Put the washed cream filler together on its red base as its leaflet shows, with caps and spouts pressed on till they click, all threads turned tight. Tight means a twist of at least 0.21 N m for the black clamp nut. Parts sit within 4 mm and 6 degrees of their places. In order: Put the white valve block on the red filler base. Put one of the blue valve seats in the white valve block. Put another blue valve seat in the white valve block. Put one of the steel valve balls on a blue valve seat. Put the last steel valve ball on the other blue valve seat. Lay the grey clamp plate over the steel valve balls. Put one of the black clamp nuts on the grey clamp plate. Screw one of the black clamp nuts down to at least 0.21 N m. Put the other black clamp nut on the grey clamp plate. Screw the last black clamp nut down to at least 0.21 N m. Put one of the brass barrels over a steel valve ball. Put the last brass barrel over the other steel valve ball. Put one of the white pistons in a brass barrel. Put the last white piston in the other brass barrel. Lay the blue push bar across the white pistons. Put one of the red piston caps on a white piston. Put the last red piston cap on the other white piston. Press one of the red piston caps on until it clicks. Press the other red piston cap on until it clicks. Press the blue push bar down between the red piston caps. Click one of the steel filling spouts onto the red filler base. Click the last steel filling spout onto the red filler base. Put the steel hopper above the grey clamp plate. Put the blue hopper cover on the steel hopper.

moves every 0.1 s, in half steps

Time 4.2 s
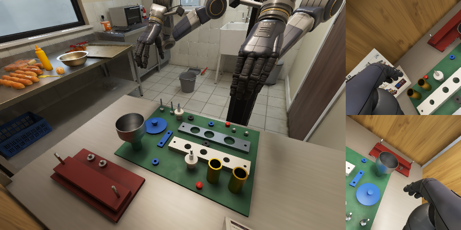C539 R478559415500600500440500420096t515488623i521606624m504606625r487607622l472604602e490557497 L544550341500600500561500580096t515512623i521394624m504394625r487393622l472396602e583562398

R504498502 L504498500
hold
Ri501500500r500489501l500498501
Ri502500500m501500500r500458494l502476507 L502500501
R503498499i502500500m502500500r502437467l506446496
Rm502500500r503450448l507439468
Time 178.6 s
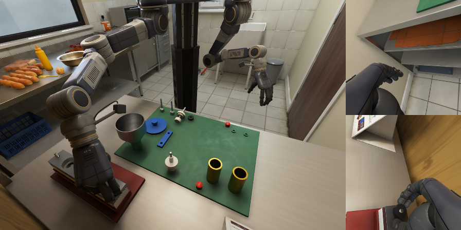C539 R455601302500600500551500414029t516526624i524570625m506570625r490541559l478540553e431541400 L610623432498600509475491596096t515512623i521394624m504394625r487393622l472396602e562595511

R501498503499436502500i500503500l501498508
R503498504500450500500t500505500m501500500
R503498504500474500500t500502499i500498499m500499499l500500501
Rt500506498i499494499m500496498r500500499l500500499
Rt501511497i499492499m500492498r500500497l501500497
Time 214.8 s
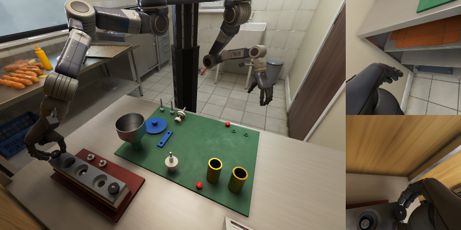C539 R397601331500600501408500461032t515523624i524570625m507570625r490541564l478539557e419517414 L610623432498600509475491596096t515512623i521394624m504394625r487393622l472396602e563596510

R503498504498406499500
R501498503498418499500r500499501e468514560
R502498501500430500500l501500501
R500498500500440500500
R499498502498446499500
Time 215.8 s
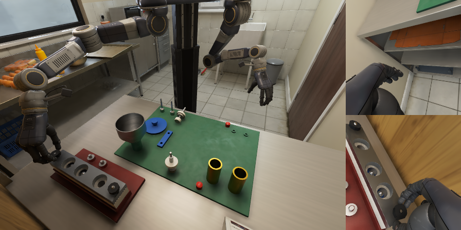C539 R397601332501600500516500401032t515523624i524570625m507570625r490540566l479539560e409537432 L610623432498600509475491596096t515512623i521394624m504394625r487393622l472396602e563596510

R501498503499430502500t500505500i500496500m500495500
R501498503501432503500t500505500m500495500
R503498504501454503500t500504500i500501500m500501500
Rt500502499i500499500m500499499
R500498504500520500500t501509497i499496499m499496498r500500498l500500498
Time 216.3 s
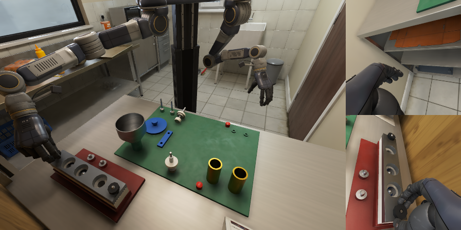C539 R397601331500600500551500414025t515527624i524568625m507567625r490540566l479539560e415541420 L610623432498600509475491596096t515512623i521394624m504394625r487393622l472396602e563596510

R501498503500550500500t501514496i499493498m499491497r500500497e471490557
R501498503500566500500t502516496i499493498m499491497l501500497
R501496503498568499500r500500497
R501496503497566501500t501515496r500500497l501500498e484456530
R502496501500562500500l500500498
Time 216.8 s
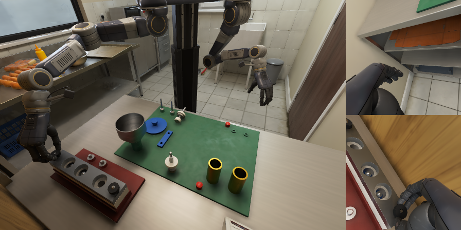C539 R397601332500600500495500400022t515529624i524567625m506566625r491540561l479539556e409535433 L610623432498600509475491596096t515512623i521394624m504394625r487393622l472396602e563596510

R502496501500558500500t500510497i499496499m500494498r500500497l500500498e502434492
R502496501498554499500l500500498
R502496501498554499500r499500497l500501498
R501498503500556500500r499501498l500501498e520448463
R502496501500562500500e520470463
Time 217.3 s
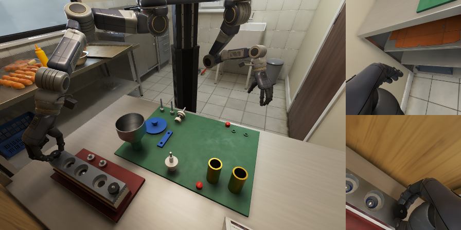C539 R398601332500600500446500416023t514529624i523567625m506566625r490540558l479540552e411519427 L610623432498600509475491596096t515512623i521394624m504394625r487393622l472396602e563596510

R500496500500572500500
R500496500498584499500r500501499l500501499
R499496502498598499500t501511497
R499498502500606500500t502514497i500496499m500493498r500501499l500501499e552520417
R500496500500608500500t502516496i500495499r500502499
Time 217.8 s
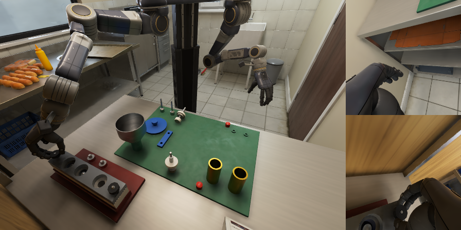C539 R398601331500600500401500486023t514528624i523565624m506565625r490541556l478542551e420519411 L610623432498600509475491596096t515512623i521394624m504394625r487393622l472396602e563596510

R501496503500598500500t502517495
R501498503500580500500t503518495i499495499m500492497e566540431
R499498502501568498500t504517495
R501498503501548498500t502508499i500498500m500496499
R502498505t501500500i500501500m499500500
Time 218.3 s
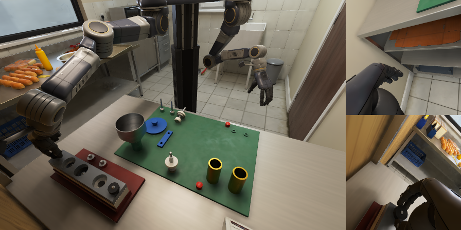C539 R398601331500600500411500546023t513528624i524565625m507566626r490543556l478542551e437530394 L610623432498600509475491596096t515512623i521394624m504394625r487393622l472396602e563596510

Rt500498500i500502500m500502500
Rt500497500i500503500m500503500
Rt500498500i500503500m500503500
Ri500501500
hold
Rt501499500m500501500r500499502l500499501
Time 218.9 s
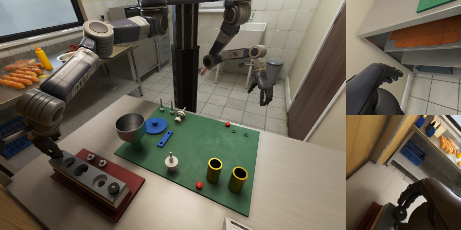C539 R397601331500600500411500546030t512524624i524568625m506569626r490543556l478542551e437530394 L610623432498600509475491596096t515512623i521394624m504394625r487393622l472396602e563596510

R502498501500484500500t502499500i500501500r500498504l501498503
R501498503500460500500r500499503l501498505
R500496504499442502500i500502501r500499506l500500504
R500496504497426501500t501500500l500500503e438454560
R503498504498408499500i500501500r500499505
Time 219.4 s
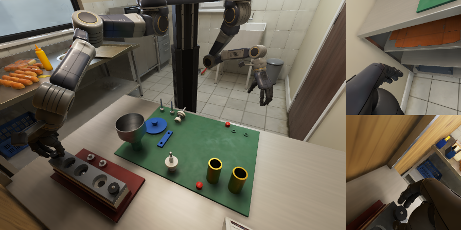C539 R397601331500600500400500506032t514523624i524570626m506570626r490541563l478540556e426522404 L610623432498600509475491596096t515512623i521394624m504394625r487393622l472396602e563596510

R503498504500398500500r500500502l500500502e441464580
R503498504500394500500r500500502
R503498504500400500500e456496574
R501498503498412499500l501500501
R502498501498426499500
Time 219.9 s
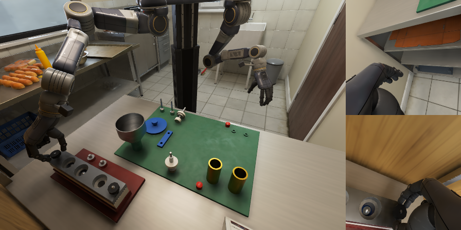C539 R398601332500600500435500424032t515523624i524570625m506570626r490540566l478540558e412518425 L610623432498600509475491596096t515512623i521394624m504394625r487393622l472396602e563596510

R500498500500438500500
R499498502500444500500l500499501e486536526
R501498503498448499500
R501498503497446501500
R500500504499444502500
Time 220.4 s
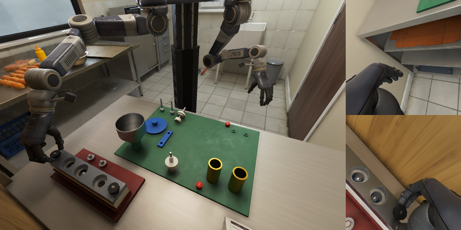C539 R398601332500600500483500401032t515523624i524570625m506570626r490540566l479539560e408530433 L610623432498600509475491596096t515512623i521394624m504394625r487393622l472396602e563596510

R501498503500440500500
R501498503502436501500t500501500m500498499
R501500503501432503500t500505500i500496500m500494499
R501500503499430502500
R501498503500442500500t500505500i500496500m500501500
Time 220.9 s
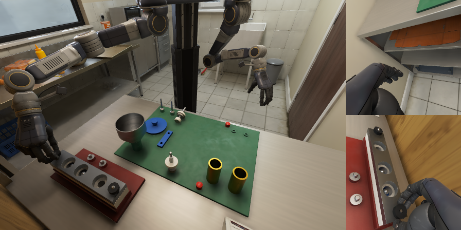C539 R397601331500600500542500409026t515527624i524568625m506567625r490540566l479539560e413542424 L610623432498600509475491596096t515512623i521394624m504394625r487393622l472396602e563596510

R503498504500470500500t500502500i500501500m500502500
Rt500506498i500498499m500497499l500500499
Rt501512496i499495498m500493498r500500497l501500497
Rt502517495i499492498m500491497
R501498503501514503500r500500497l501501497e487494516
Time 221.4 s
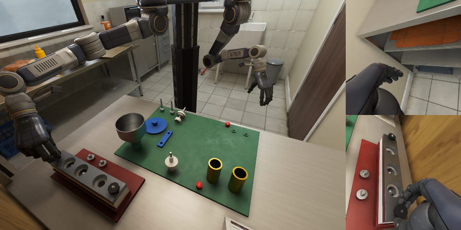C539 R397601332501600500554499416022t515529624i524567625m506566625r490540564l479539557e416542419 L610623432498600509475491596096t515512623i521394624m504394625r487393622l472396602e563596511

R501496503501542503500r500500497l501500497
R501496503500562500500l500500498e469484563
R501496503498568499500r500500497l500500498
R501496503498566499500r500500497l500500498
R502496501498562499500e490450515
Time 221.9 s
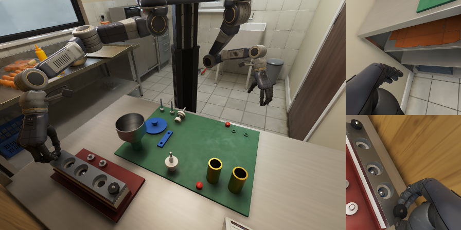C539 R397601332500600500505500400022t515529624i524566625m506566625r491540560l479540554e409536432 L610623432498600509475491596096t515512623i521394624m504394625r487393622l472396602e563596510

R502496501498558499500r499501498l500501498
R502496501500556500500
R502496501500556500500
R502496501498556499500r500501499l500501499
R502496501498562499500e523452458
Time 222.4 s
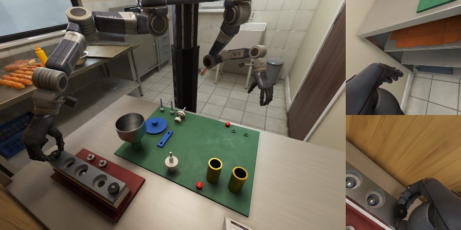C539 R398601332500600500454500411022t515529624i524566625m506566625r490541557l478541552e410521429 L610623432498600509475491596096t515512623i521394624m504394625r487393622l472396602e563596510

R500496500500572500500
R500496500500584500500r500501499e536478438
R500496500500596500500
R500496500500604500500e551516418
R500496500500608500500
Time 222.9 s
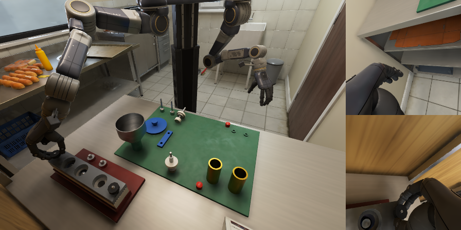C539 R398601332500600500404500471022t515528624i524566625m506565625r490542556l478541551e420517412 L610623432498600509475491596096t515512623i521394624m504394625r487393622l472396602e563596510

R499496502500600500500e565540417
R499496502500584500500
R498496504500570500500
R500496504501556498500t502510498i499497500m500496499
R500496504501530498500t501502500i500499500m500499500
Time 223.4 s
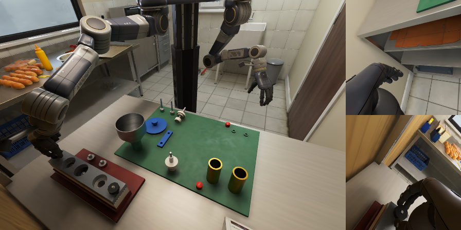C539 R398601331500600500410500543022t513528624i524565625m506566625r490542556l478541551e437529394 L610623432498600509475491596096t515512623i521394624m504394625r487393622l472396602e563596511

Rt501499500i500501500m500501500
Rt501498500i500503500m500502500
Rt501498500i500504500m500503500
Ri500502500m500502500
hold
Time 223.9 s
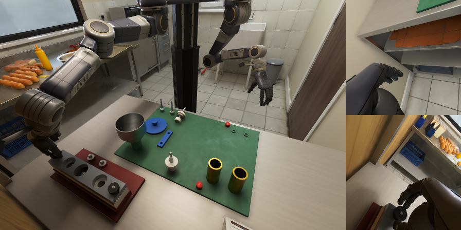C539 R397601331500600500411500546030t514524625i524568625m506569625r490542556l478541551e438530393 L610623432498600509475491596096t515512623i521394624m504394625r487393622l472396602e563596511

hold
R503500504498492499500
R503500504498468499500t501499500m500501500r500499502l500499502
R500498504500446500500i500501500r500498506l500498505e447456544
R502496505500432500500m500501500l500499504
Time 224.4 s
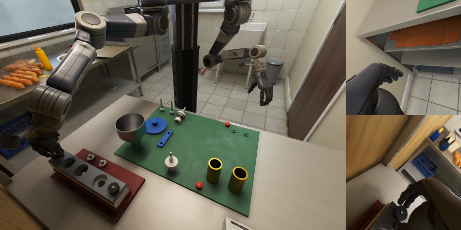C539 R397601331500600500402500519031t514523625i524569625m506570625r490540560l478540554e431524399 L610623432498600509475491596096t515512623i521394624m504394625r487393622l472396602e563596511

R502496505500414500500i500502500m500501500
R503498504500400500500r500500502l501500502e440458577
R503498504498396499500r500500502
R503498504498400499500r500500502l500500502e452488576
R501498503500408500500r500500502l500500502
